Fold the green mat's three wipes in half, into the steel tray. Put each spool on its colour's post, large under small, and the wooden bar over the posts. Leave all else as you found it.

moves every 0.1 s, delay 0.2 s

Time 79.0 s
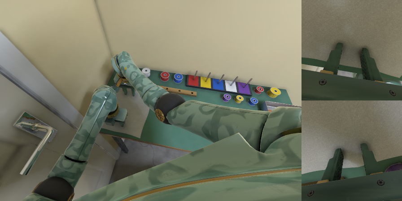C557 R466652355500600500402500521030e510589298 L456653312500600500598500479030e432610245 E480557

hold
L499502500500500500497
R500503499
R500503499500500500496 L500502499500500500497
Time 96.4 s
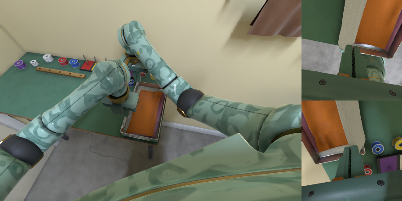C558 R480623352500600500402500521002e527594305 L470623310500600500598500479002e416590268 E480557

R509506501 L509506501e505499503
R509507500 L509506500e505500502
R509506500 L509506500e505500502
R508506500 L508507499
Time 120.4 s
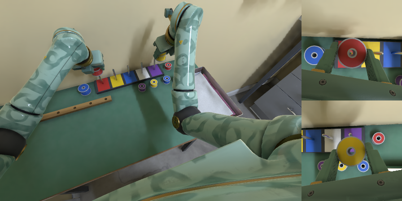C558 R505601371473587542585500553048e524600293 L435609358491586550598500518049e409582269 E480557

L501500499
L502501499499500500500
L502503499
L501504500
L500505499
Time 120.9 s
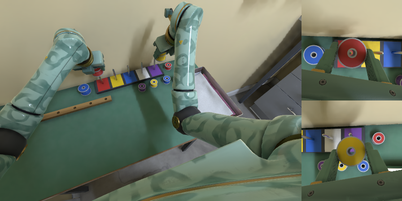C558 R505601371473587542585500553048e524600293 L435609358491587549598500518049e409582269 E480557

L500505499
L500505499
L500505500
L500505499
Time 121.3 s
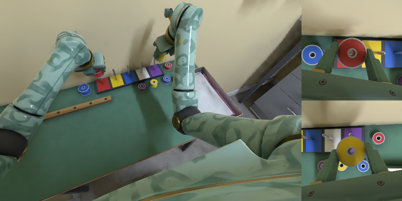C558 R505601371473587542585500553048e524600293 L435612358491587549598500518049e410583268 E480557

L500505499
L500505499
L500505500
L500505500
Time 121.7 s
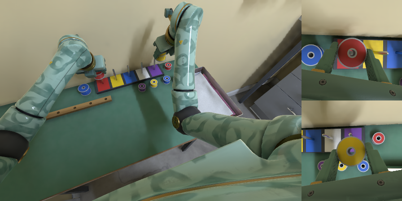C558 R505601371473587542585500553048e524600293 L435614358491587549598500518049e410584268 E480557

L500505499
L500505499
L500505499
L501505499
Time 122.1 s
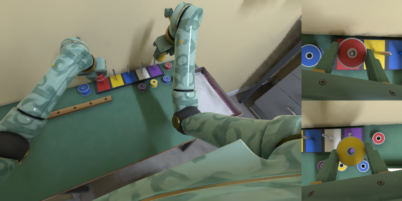C558 R505601371473587542585500553048e524600293 L435617358491587549598500518049e410585267 E480557

L501505499
L500505500
L500505500
L500505499
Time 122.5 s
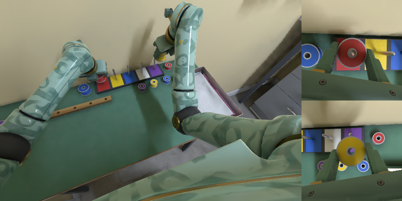C558 R505601371473587542585500553048e524600293 L435619358491587549598500518049e410585267 E480557

L500505499
L500505499
L500505500
L500505500
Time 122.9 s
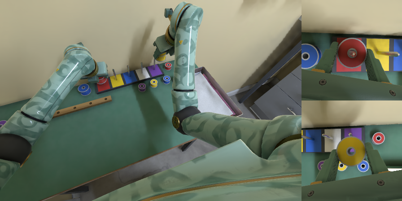C558 R505601371473587542585500553048e524600293 L435622358491587549598500518049e410586266 E480557

L500505499
L501504499
L500505499
L500505499
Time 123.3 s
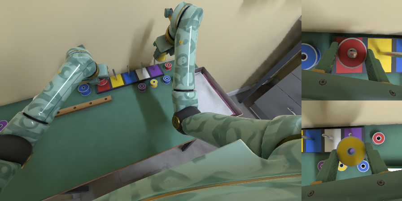C558 R505601371473587542585500553048e524600293 L435624358491587549598500518049e411587266 E480557

L500505499
L500504500
L501502500
hold
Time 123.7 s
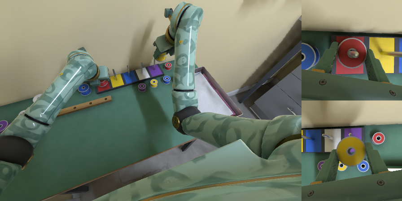C558 R505601371473587542585500553048e524600293 L435627358491587549598500518049e411588265 E480557

hold
L500499499
hold
L500500499500501500510
L500500500500501500508
hold
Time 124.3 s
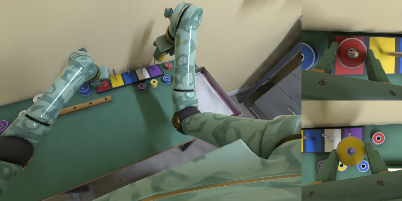C558 R505601371473587542585500553048e524600293 L435627358491587549598500517049e411588265 E480557

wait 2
L500499499
R499499499 L500498499
R498499499 L500497498
R495499498 L501494497
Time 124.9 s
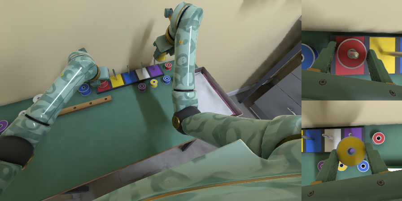C558 R505601371473587542585500553048e524600293 L435627358492587549599500517057e411588265 E480557

R493499498500499500500 L501492495
R491499497 L501490494
R488499497500499500500e498500499 L501489493
R486499497500499500500e502501500 L501487493
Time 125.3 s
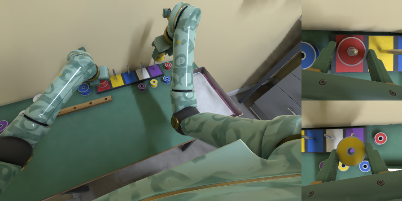C558 R503601371473587542585500553048e523600293 L436625357492587549599500517057e410588265 E480557

R485499496500498500500e502501501 L501484491
R483499496e497500499 L502483490
R482499495500498500500e495499498 L502482490
R482498496e499499500 L501483490500499500500
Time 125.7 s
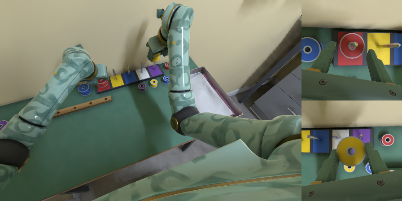C558 R498601370473587541584500555048e523600293 L436620354492587549599500517057e409588264 E480557

R482498496501498500500e501499501 L499484490
R482499496e499499500 L496489490
R482499495500498501500e500499501 L490494490500499500500
R482499495500498501500e500499503 L485499489500498500503
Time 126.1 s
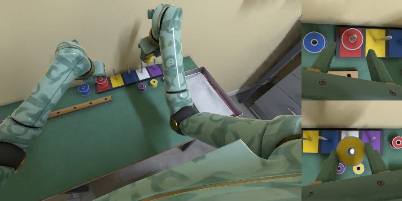C558 R489601368472587541582500557048e521599293 L436612349491587549598500517057e406588263 E480557

R482499496500498500500e496498501 L483501489500497500500
R482499496e493496500 L483502490
R481498497500499500500e497496502 L483501490500498500500
R481499497e499497503 L482502489500497500500
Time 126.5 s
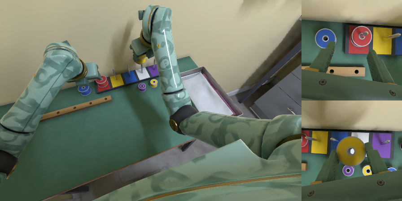C558 R482600367470587540581500559048e521598293 L431612345490587549598500520060e402589259 E480557

R482500497500498501500 L482503489500497500500
R482499497 L483503491500498500503e487499489
R482499496e496496502 L484504493500498500500
R482499496501499500500e499496504 L487507496500498501500
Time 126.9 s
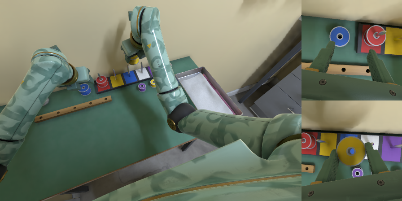C558 R473601365469587539579501561048e518596294 L423613340488587549597500524060e396589253 E480557

R483500497e496496502 L492511501
R481499497500498500500e492495501 L495514505
R481499497e495494503 L496516508
R482499497500499500500e497494504 L497517509
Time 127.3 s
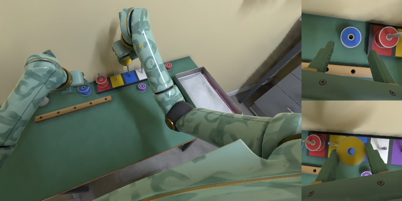C558 R467601364469586540579500561048e517595295 L418616340487586548597500526063e394590251 E480557

R483499497500499501500e495495502 L498516509
R483499497 L499515509
R485499497500499500500 L499514508
R487499497 L498512507
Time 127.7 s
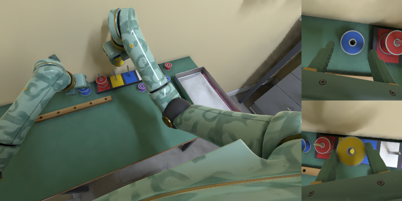C558 R458601363468587539578500563048e514592296 L416624344487587548597500526063e397591252 E480557

R489499498501499500500 L499510505
R491499498 L499507504
R493499498500499500500e500497502 L500506503
R496499499e503498505 L500504502
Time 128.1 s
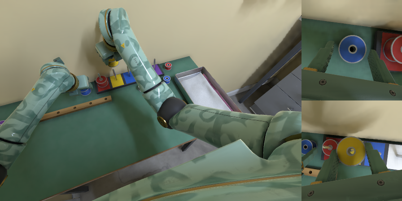C558 R452601362468587539577500564048e510590294 L416629347487587548597501526063e398591253 E480557

hold
R500499499500500501500
hold
R500499499
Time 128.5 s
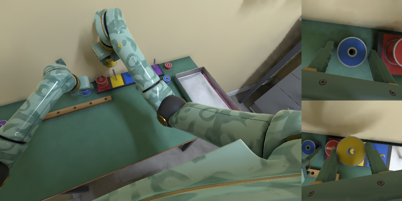C558 R451601362468587538576500564048e511590296 L416631347487587548597500526063e399591253 E480557

L500499500500500500460
L500500500500500500460
L500499500500500500460
L500500499500500500490
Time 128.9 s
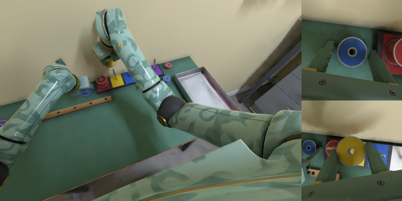C558 R451601362467586538576500564048e511590296 L416631347487587548597500526055e399591253 E480557

L500500499500500500490
L500500499500500500490
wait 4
R500502500
R500506500
R501509500
R501510500
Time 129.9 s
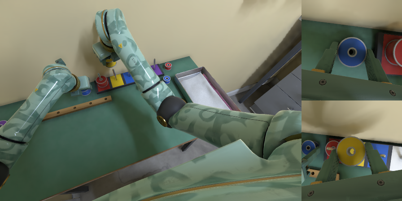C558 R451601362467586538576500564048e511590295 L416631348487587548597500525049e399591253 E480557

R501510500500500499500
R500510499
R500509499
R501507499
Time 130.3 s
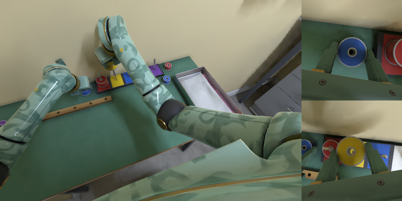C558 R451607362468587538576500564048e511592293 L416631347487587548597500525049e399591253 E480557

R501503500
hold
hold
hold
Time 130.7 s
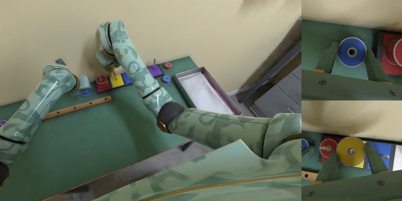C558 R451609362468587538576500564048e511593292 L416631347487587548597500525049e399591253 E480557

R500500499
R500501499500500501500
R500503500
R500504500
R500506499
R499507500
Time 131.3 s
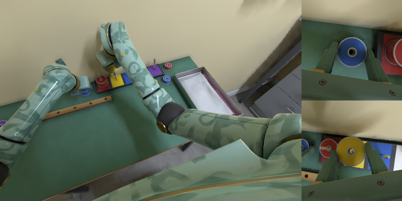C557 R451610362468587538576500564048e511593292 L415631348487587548597500526049e399591253 E480557

R499506500e503502499
R499504500
R500505500
R500505500
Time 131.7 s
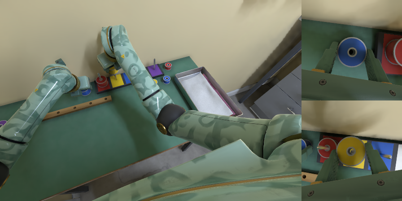C557 R451612362468587538576500564048e511594291 L415631348487587548597500526049e399591253 E480557

R500506500
R500506500
R499506500
R499505500
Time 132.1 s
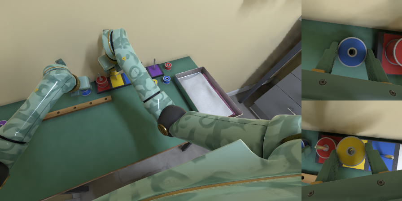C557 R451614362468587538576500564048e511595290 L415631348487587548597500526049e399591253 E480557

R500505500
R500505500
R500505500
R499505500
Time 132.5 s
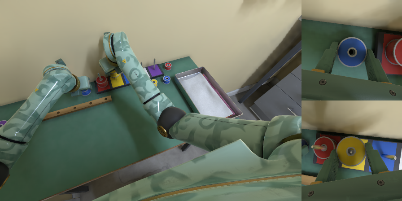C557 R451617362468587538576500564048e511595289 L415631348487587548597500526049e399591253 E480557

R499506500
R500506500
R500506500
R500506500
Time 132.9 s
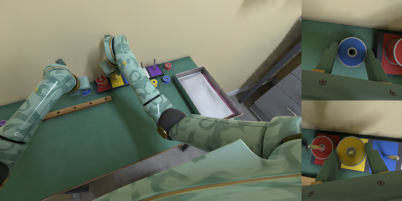C557 R451620362468587538577500564048e511596288 L415631348487587548597500526049e399591253 E480557

R500505500
R500505500
R500505500
R500505500e503502501
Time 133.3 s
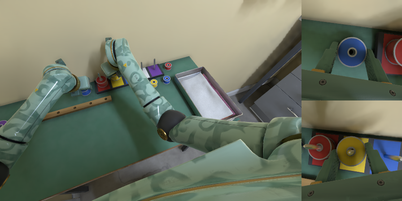C557 R451622362467587538577501564048e511596287 L415631347487587548597500526049e399591253 E480557

R500505500
R500506500
R499506500
R500505500
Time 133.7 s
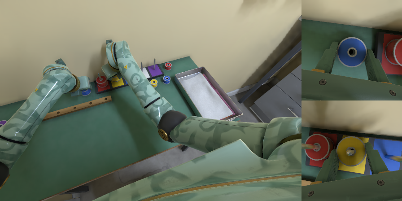C557 R451624362468587538576500564048e512597287 L416631347487587548597500526049e399591253 E480557

R500504500
hold
hold
hold
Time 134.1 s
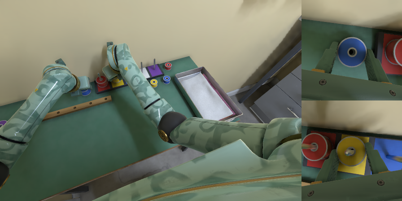C557 R451627362467587538577500564048e512597287 L416631347487587548597500526049e399591253 E480557

R500500500500500500510
R500500500500500500509
hold
R500499500
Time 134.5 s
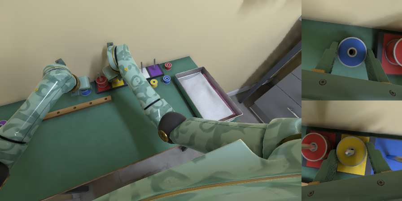C557 R451627362468587538577500564058e512597286 L416631347487587548597500526049e399591253 E480557

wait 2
L500499500
R501498499 L500498500
R502495498 L500496500
R503493496 L501493500
R503491495 L501491499
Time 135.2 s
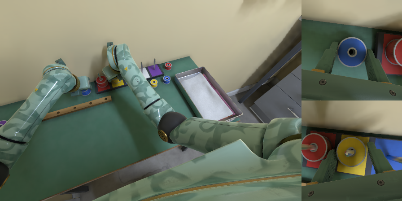C558 R451627362468587538577500564057e512597286 L416631347487587548597500526049e399591253 E480557

R504490495 L501491499
R504488495 L500490499
R505486494 L500488499
R506485493e506502502 L500487499
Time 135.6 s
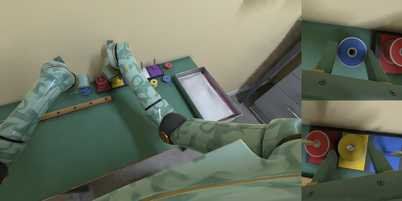C558 R453623360467587538577500564057e513598286 L416627347487587548597500526049e398590254 E480557

R506483493e507503503 L501486499500499499500
R507481492e506502504 L501484499
R507480491 L501483499500500500500
R509480492500500500500 L501482499
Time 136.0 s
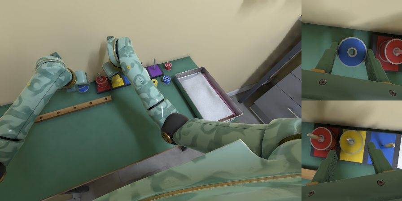C558 R455616358467586538577500564057e515599287 L416622347487587548596500526049e397589255 E480557

R513484495500501500500 L502482499
R517489499500502500500 L503482499
R520495504500503500500 L505483500500501500500
R523499507500503500497e515504506 L506484501500502500500
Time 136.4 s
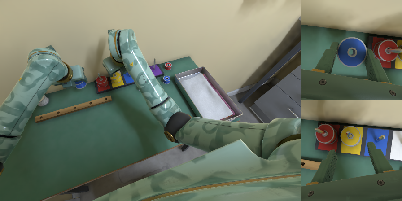C558 R459609355468586539577500564057e518600288 L416615347487587548597500526049e397587256 E480557

R524500507500504500500 L508484502500502500500
R525501507500504500500 L509484503500502500500
R525500508500504499500 L509483502500503500500
R524500508500504499500 L509484502500503500500
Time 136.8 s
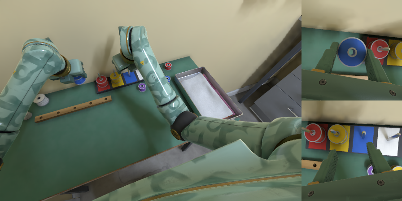C558 R469608357469586540580501560054e524602289 L419608347488587549597500524049e398585259 E480557

R524500507500504500500e515503505 L510486503500502500500
R525501507500504500497 L511488504500502500500
R526501508500504500500 L514492505500503500500
R525501508500504500500 L515495506500503500500
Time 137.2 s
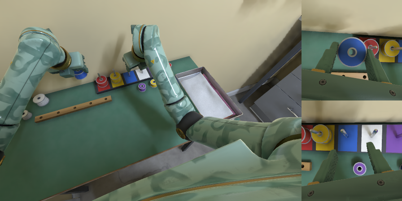C558 R478609361472586542583500556054e528603290 L422603349490587549598500520049e399583262 E480557

R525500508500504500500 L516498506500503500500
R525500507500504500500e514502504 L517499507500503500500
R525500507500504499500e515502504 L517499507501503500500
R524500508500503500500e513501503 L517499507501503500500
